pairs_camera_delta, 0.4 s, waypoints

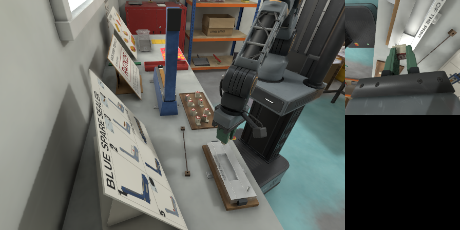R 166 64 610, -3 79 61, -75 38 -54, 18. Base. Camera 511, 3 -79 -61

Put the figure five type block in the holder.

position x=+3 y=+63 z=-70 rotation rx=-1.3 ry=+23.4 rz=+17.9 grip=-18
